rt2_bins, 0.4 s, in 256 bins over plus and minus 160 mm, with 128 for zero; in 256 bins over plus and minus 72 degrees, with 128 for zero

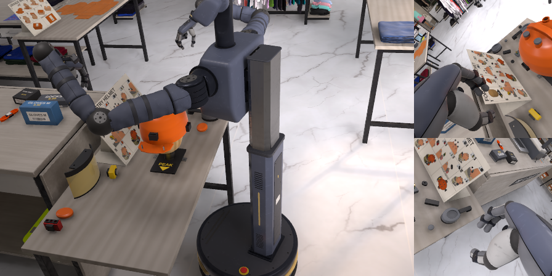R 514 -405 335, 0 0 -100, 69 72 1, 38, tips 15 20 124, 24 73 125, 7 74 125, -10 40 66, -21 40 59. L 509 341 467, 1 -3 -100, -22 98 -3, 33, tips 15 -23 124, 23 -71 125, 6 -70 126, -10 -40 66, -22 -39 60. Base. Camera -665 1247 1163, 46 -67 -58, -86 -50 -9

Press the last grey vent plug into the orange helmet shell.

0 124 165 46 129 127 139 154 128 128 128 128 128 128 128 128 128 128 128 128 128 128 128 128 128 128 128 128 128 167 128 128 128 128 128 128 128 128 128 128 128 128 128 128 128 128 128 128
